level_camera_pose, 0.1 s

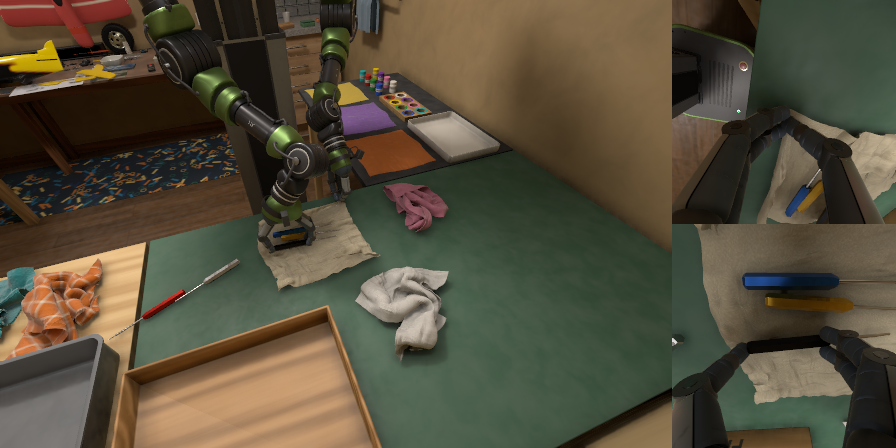R -139 566 515, 0 100 0, 94 0 33, 76, tips 0 -46 145, 12 47 147, -12 47 147. L -7 575 707, 3 100 -9, 48 -9 -87, 0, tips 0 5 146, 12 -2 147, -12 -3 147. Base. Camera 600, -3 70 72, 100 4 0
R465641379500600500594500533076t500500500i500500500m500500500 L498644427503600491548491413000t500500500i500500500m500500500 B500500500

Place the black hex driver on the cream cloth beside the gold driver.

R467644381500600500595500532062t500511499i500491500m500490500 Lt500472482i500522487m500523487
